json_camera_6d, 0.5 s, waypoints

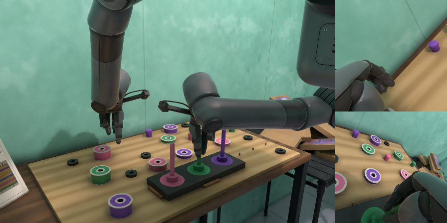R 87 107 815, 1 95 31, 27 -30 91, 3, tips 17 36 123, 24 57 123, 6 54 124, -14 42 57. L -172 75 956, -1 95 31, 41 29 -87, 67, tips 17 -5 124, 27 -88 125, 6 -88 125, -13 -40 66. Camera 447, 0 -95 -31
{"right": {"position": [0.087, 0.107, 0.815], "rotation": [-0.964, -0.076, 0.256, 0.267, -0.303, 0.915], "gripper": 0.003, "thumb": [0.017, 0.036, 0.123], "index": [0.024, 0.057, 0.123], "middle": [0.006, 0.054, 0.124], "ring": [-0.014, 0.042, 0.057]}, "left": {"position": [-0.172, 0.075, 0.956], "rotation": [0.913, -0.119, 0.391, 0.409, 0.288, -0.866], "gripper": 0.067, "thumb": [0.017, -0.005, 0.124], "index": [0.027, -0.088, 0.125], "middle": [0.006, -0.088, 0.125], "ring": [-0.013, -0.040, 0.066]}}

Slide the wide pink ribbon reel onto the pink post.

{"right": {"position": [0.085, 0.107, 0.818], "rotation": [-0.965, -0.075, 0.253, 0.263, -0.303, 0.916], "gripper": 0.017, "thumb": [0.017, 0.030, 0.123], "index": [0.025, 0.064, 0.124], "middle": [0.006, 0.065, 0.124], "ring": [-0.014, 0.041, 0.061]}, "left": {"position": [-0.171, 0.075, 0.958], "rotation": [0.913, -0.118, 0.390, 0.407, 0.286, -0.867], "gripper": 0.067, "thumb": [0.017, -0.005, 0.124], "index": [0.028, -0.089, 0.125], "middle": [0.006, -0.089, 0.125], "ring": [-0.013, -0.041, 0.066]}}
